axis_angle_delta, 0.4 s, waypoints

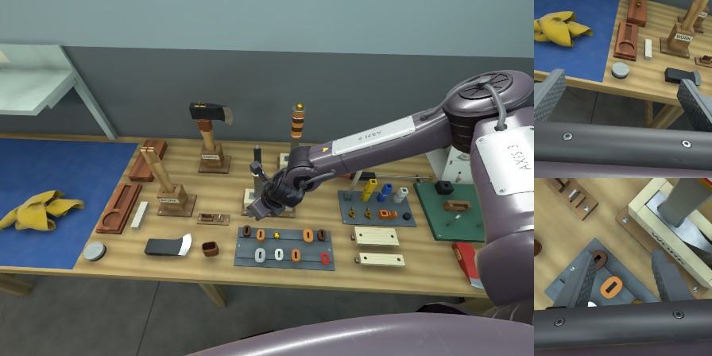R 505 -75 132, 39 26 -89, 54 -84 -1, 54. L 265 541 305, 88 -24 -42, -22 -97 11, 110. Base. Head -13 52. Camera 127 -15 762, 60 -14 -79, -22 -97 0

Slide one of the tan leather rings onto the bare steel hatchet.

right position: -2.6 0.3 -4.0; rotation: -0.01 0.01 1.00 24.9
left position: 0.0 0.0 0.0; rotation: 0.79 -0.59 0.14 0.1
base: 0.0 0.0 0.0
